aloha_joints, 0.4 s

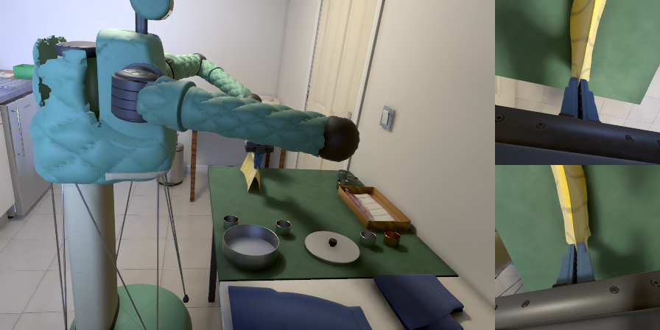R joints 87 24 -101 128 -104 74 16, 502 94 120, 3 14 -99, 100 0 3, 2. L joints 92 76 -108 138 -100 71 -27, 504 311 119, 3 -14 -99, -100 0 -3, 2. Torso joints 692. Base. Camera 226 -1238 646, 16 92 -36, 99 -14 9
[1.603, 1.318, -1.890, 2.407, -1.749, 1.233, -0.475, 0.02, 1.516, 0.412, -1.768, 2.227, -1.823, 1.296, 0.280, 0.02, 0.692, 0.000, 0.000, 0.000]

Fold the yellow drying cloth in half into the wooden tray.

[1.669, 1.209, -1.862, 2.352, -1.719, 1.240, -0.424, 0.00, 1.576, 0.493, -1.742, 2.206, -1.788, 1.309, 0.170, 0.00, 0.693, 0.000, 0.000, 0.000]
